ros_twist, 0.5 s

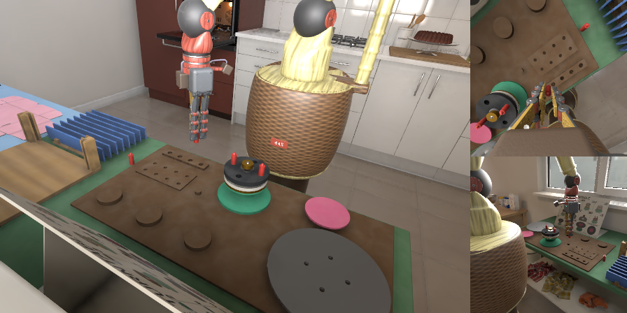R 434 -180 143, -1 -1 -100, -59 -81 1, 12. Camera 998 178 483, -78 -33 -53, -43 90 7

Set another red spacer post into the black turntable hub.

twist: {linear: {x: 0.096, y: 0.227, z: 0.034}, angular: {x: 0.00, y: 0.00, z: 0.00}}
gripper: {position: 0.007}
